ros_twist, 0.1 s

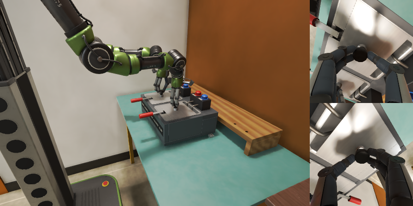R 600 -99 948, -8 -9 -99, -63 -77 12, 23, tips 0 -21 144, 12 21 146, -12 19 146. L 601 101 947, -11 -4 -99, 91 41 -12, 23, tips 0 20 144, 12 -20 146, -12 -22 146. Base. Camera 230 -802 1321, 30 85 -43, 94 -35 -3

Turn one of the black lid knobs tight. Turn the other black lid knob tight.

right_twist: {linear: {x: 0.004, y: -0.001, z: 0.010}, angular: {x: 0.02, y: -0.01, z: -1.03}}
right_gripper: {position: 0.008}
right_thumb: {thumb_x: 0.000, thumb_y: -0.088, thumb_z: 0.039}
right_index: {index_x: 0.000, index_y: 0.066, index_z: 0.019}
right_middle: {middle_x: 0.000, middle_y: 0.076, middle_z: 0.029}
left_twist: {linear: {x: 0.003, y: -0.007, z: 0.000}, angular: {x: -0.04, y: 0.02, z: -1.02}}
left_gripper: {position: 0.009}
left_thumb: {thumb_x: 0.000, thumb_y: 0.083, thumb_z: 0.047}
left_index: {index_x: 0.000, index_y: -0.065, index_z: 0.030}
left_middle: {middle_x: 0.000, middle_y: -0.078, middle_z: 0.033}
cmd_vel: {linear: {x: 0.000, y: 0.000}, angular: {z: 0.00}}
